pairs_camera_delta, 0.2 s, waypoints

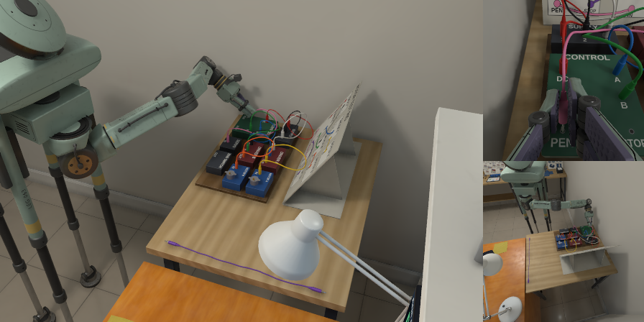R 37 -200 1846, 73 66 14, -36 56 -75, 9. Base. Camera 1059, 0 -79 -61

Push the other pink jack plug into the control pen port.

position x=-5 y=-3 z=+1 rotation rx=-0.3 ry=-0.3 rz=+0.2 grip=-9 | base forward=+0 left=+0 turn_left=+0.0
